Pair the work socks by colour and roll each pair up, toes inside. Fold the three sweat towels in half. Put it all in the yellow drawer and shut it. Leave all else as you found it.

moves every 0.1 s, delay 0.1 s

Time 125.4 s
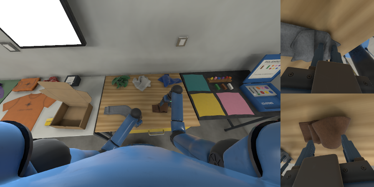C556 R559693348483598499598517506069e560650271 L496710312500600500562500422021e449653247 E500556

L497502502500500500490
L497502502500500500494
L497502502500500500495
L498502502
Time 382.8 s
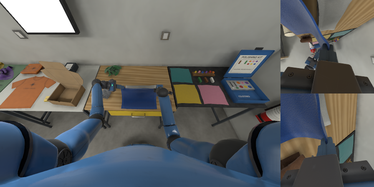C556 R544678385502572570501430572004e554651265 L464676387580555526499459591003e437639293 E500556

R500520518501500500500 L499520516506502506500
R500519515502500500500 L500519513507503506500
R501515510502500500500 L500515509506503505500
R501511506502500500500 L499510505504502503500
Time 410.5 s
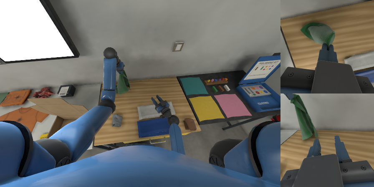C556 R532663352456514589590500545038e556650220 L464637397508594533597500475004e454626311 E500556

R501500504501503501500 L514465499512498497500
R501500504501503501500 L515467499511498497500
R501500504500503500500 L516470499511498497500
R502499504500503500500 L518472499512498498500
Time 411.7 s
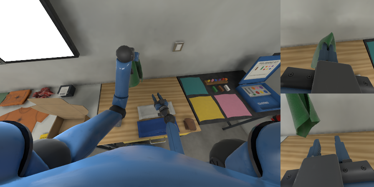C556 R534663358469512594595500531038e558651223 L495599395513559579599501484004e470629304 E500556

R501499503500503500500 L527490498510498498500
R500499503500502500500 L526494498507498499500
R501499503501502500500 L525496498505498499500
R502500503500502500500 L524497498505499499500
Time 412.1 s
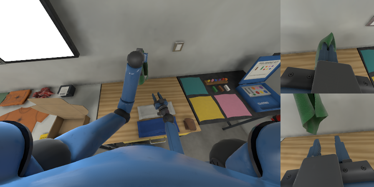C556 R535663360473511596596500527038e559651224 L507596394512548587599500486004e476631300 E500556

R501500503500502500500 L524496498505499500500
R500499503500502500500 L524496498504498500500
R501499502500502500500 L524497498504498499500
R501499502 L523497498505499499500
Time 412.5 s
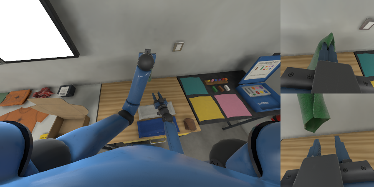C556 R535663361476511596597499524038e559651225 L518594393510542590599501488004e482630297 E500556

R501500502500502500500 L522497499505499500500
R501500502501502500500 L522498499504498500500
R501500502501502500500 L522498499504498499500
R501500502500502500500 L521498499505499499500
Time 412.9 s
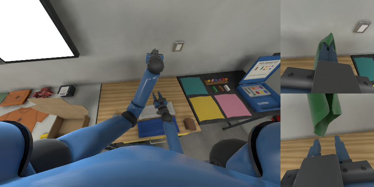C556 R536663362479510597598499522038e559651226 L528594393509536593600501491004e487629294 E500556

L516498499504499500500
R500500500500501500500 L511499499502499500500
L505499500
hold
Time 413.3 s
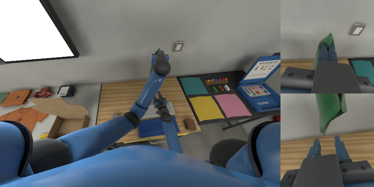C556 R536663362481511598598500520038e559651226 L534593392508531595600500492004e490628293 E500556

hold
hold
R500499500
hold
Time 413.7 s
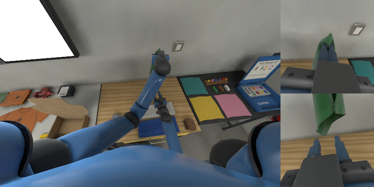C556 R536663362481511598598499520038e560651226 L534593392508531595600500492004e490628293 E500556

hold
R500500500
hold
hold
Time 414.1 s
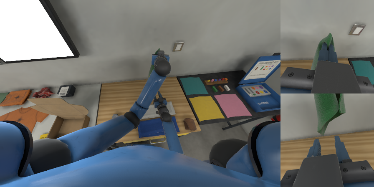C556 R536663362481511598598499520038e559651226 L534593392508531595600500492004e490628293 E500556

hold
hold
hold
hold
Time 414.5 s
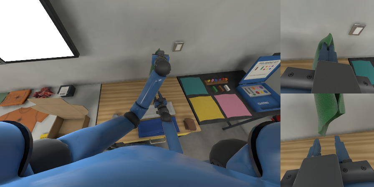C556 R536663363481511598598499520038e559651226 L534593392508531595600500492004e490628293 E500556

hold
hold
hold
hold
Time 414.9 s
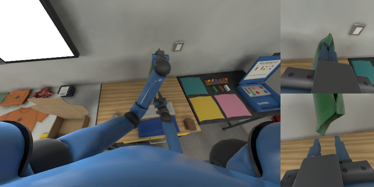C556 R536663363481511598598499520038e559651226 L534593392508531595600500492004e490628293 E500556

hold
hold
hold
hold
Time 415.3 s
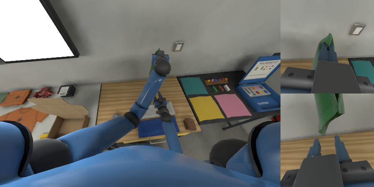C556 R536663363481511598598499520038e559651226 L534593392508531595600500492004e490628293 E500556

hold
hold
hold
hold
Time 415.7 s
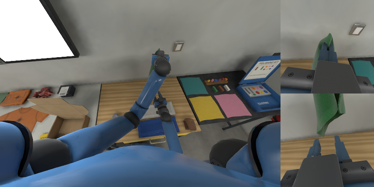C556 R536663362481511598598499520038e559651226 L534593392508531595600500492004e490628293 E500556

hold
hold
hold
hold
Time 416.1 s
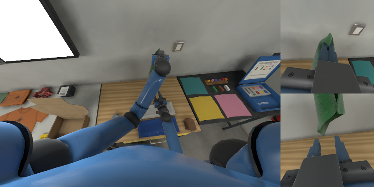C556 R536663362481511598598499520038e559651226 L534593392508531595600500492004e490628293 E500556

hold
hold
hold
hold
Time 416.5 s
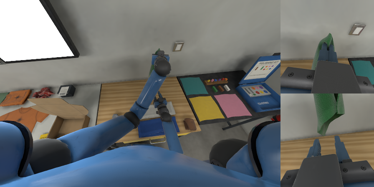C556 R536663362481511598598499520038e559651226 L534593392508531595600500492004e490628293 E500556

hold
hold
hold
hold
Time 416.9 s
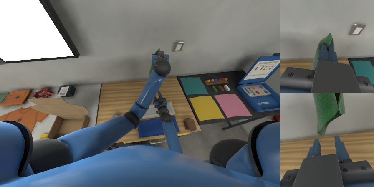C556 R536663362481511598598499520038e559651226 L534593392508531595600500492004e490628293 E500556

hold
hold
hold
hold
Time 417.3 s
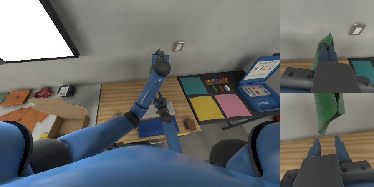C556 R536663362481511598598499520038e559651226 L534593392508531595600500492004e490628293 E500556

hold
hold
hold
hold
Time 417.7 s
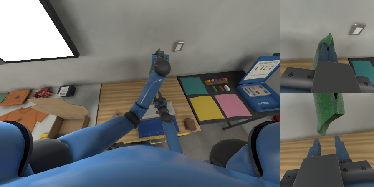C556 R536663362481511598598499520038e559651226 L534593392508531595600500492004e490628293 E500556

hold
hold
hold
hold
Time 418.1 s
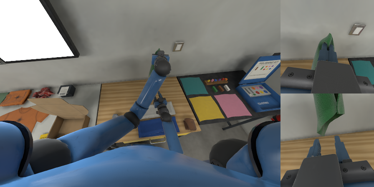C556 R536663362481511598598499520038e559651226 L534593392508531595600500492004e490628293 E500556

hold
hold
hold
hold
hold
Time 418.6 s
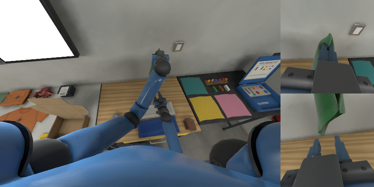C556 R536663362481511598598499520038e559651226 L534593392508531595600500492004e490628293 E500556

hold
hold
hold
hold
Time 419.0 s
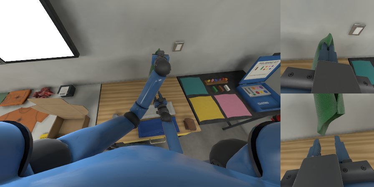C556 R536663362481511598598499520038e559651226 L534593392508531595600500492004e490628293 E500556

hold
hold
R502497500500500500503
R505493501500500500505
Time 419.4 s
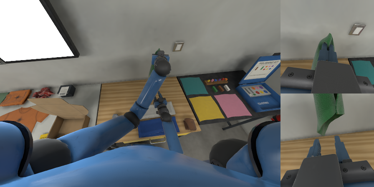C556 R536663363481511598598499520038e559651226 L534593392508531595600500492004e490628293 E500556

R509490502
R511487502500501500503
R512486502
R512487503500501500500
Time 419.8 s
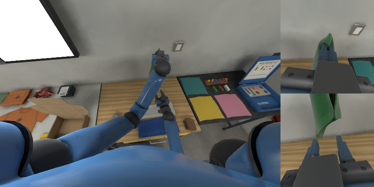C556 R540658363481511598598499519046e558651226 L534593392508531595600500492004e490628293 E500556

R509490502
R506493501
R503496501
hold
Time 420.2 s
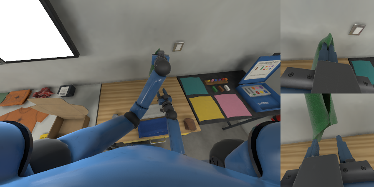C556 R544654364482511598598499518046e557652227 L534593392508531595600500492004e490628293 E500556

hold
hold
hold
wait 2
R500495503500502500500
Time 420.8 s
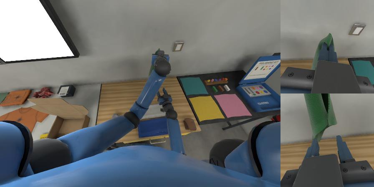C556 R544654364482511598598499518046e557652227 L534593392508531595600500492004e490628293 E500556

R500490506501504500497
R499483510501506500500
R499479513501508500500
R500477514502509501500
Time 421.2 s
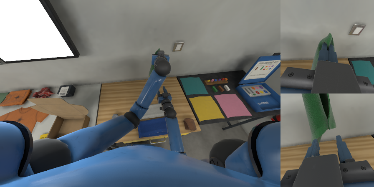C556 R544650367487510599599499513043e558652230 L534593392508531595600500492004e490628293 E500556

R501477514502509501495
R501476514502509500500
R500477513502508500500
R500483510502506500500
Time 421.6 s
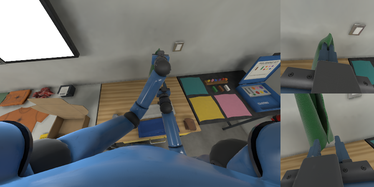C556 R544639373501507600600500499038e558653238 L534593392508531595600500492004e490628293 E500556

R500488507501505500500
R500494504
hold
hold
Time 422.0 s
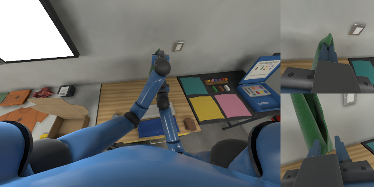C556 R544634377508505600600500492038e557653244 L534593392508531595600500492004e490628292 E500556

R500499499
R501499500500500500497
R502499504
R504499509
R506499514
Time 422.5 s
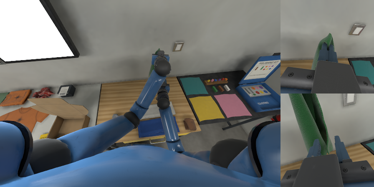C556 R545634378508506600600500492035e557653245 L534593392508531595600500492004e490628293 E500556

R506499517500500500496
R505499518
R503500518
R502501518
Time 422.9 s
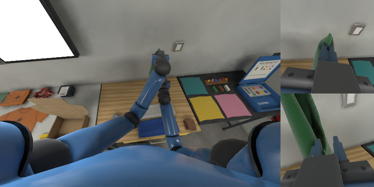C556 R547633386508505600600500492031e555653251 L534593392508531595600500492004e490628292 E500556

R501501517
R501501514
R500501510
R500505505
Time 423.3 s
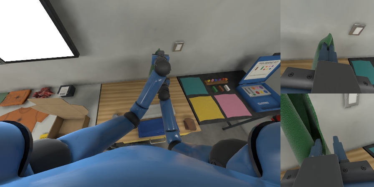C556 R548634393508505600600500492031e555652259 L534593392508531595600500492004e490628292 E500556

R500509501
R500513499
R499516498
R498517498
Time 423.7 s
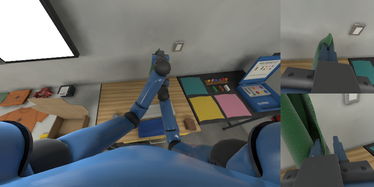C556 R548639394508506600600500492031e555652258 L534593392508531595600500492004e490628293 E500556

R498515498500500500497
R498515498
R498514498
R498511498
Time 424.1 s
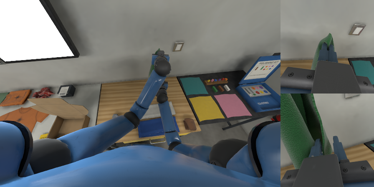C556 R547646393508506600600500492031e555653256 L534593392508531595600500492004e490628292 E500556

R499507498
R499504499
hold
R500499500
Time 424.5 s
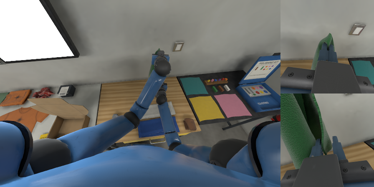C556 R546649392508506600600500492028e555653256 L534593392508531595600500492004e490628293 E500556

hold
hold
hold
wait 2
R499500501500500500491
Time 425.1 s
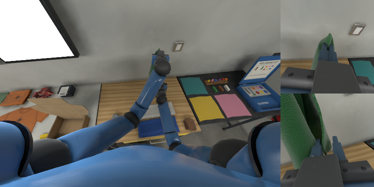C556 R546649392508506600600500492028e555653256 L534593392508531595600500492004e490628293 E500556

R499500502500500500482
R498501502
R498501502500500500473
R498501502
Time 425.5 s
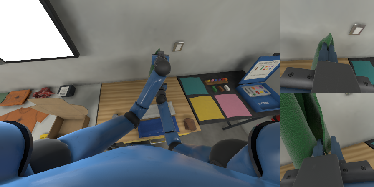C556 R546649393508506600600500492007e555653257 L534593392508531595600500492004e490628292 E500556

hold
R499500501
hold
hold
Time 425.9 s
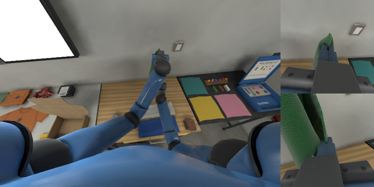C556 R545649394508506600600500492003e554652257 L534593392508531595600500492004e490628293 E500556

hold
hold
hold
hold
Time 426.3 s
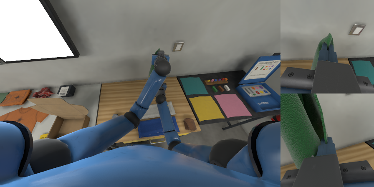C556 R545649394508506600600500492003e554652257 L534593392508531595600500492004e490628293 E500556

hold
hold
hold
hold
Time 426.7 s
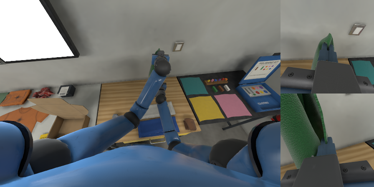C556 R545649394508506600600500492003e554652257 L534593392508531595600500492004e490628293 E500556

hold
hold
hold
hold
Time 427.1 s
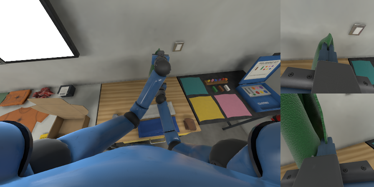C556 R545649394508506600600500492003e554652257 L534593392508531595600500492004e490628293 E500556

hold
hold
hold
hold
R500498498499499497500 L495500499500501500500
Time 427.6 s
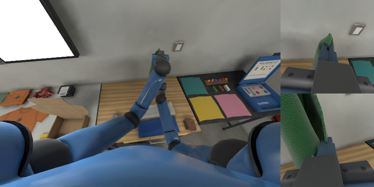C556 R545649394508506600600500492003e554652257 L534593392508531595600500492004e490628293 E500556

R500496497498497493500 L489501498499502500500
R500495495496496490500 L483502497498502501500
R500494494495495488500 L479502496497503501500
R499492494495494487500 L478503496497504501500
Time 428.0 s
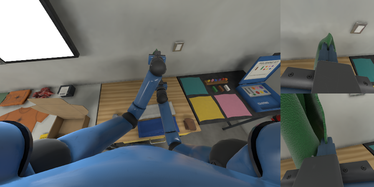C556 R545647392503510599599486498003e555653256 L527594391511534593599501488004e486631293 E500556

R499491494495494486500 L478503496497504501500
R499491494495494485500 L478504496497503502500
R500492495495494486500 L479505496497503502500
R500492495494494486500 L479505496497504501500
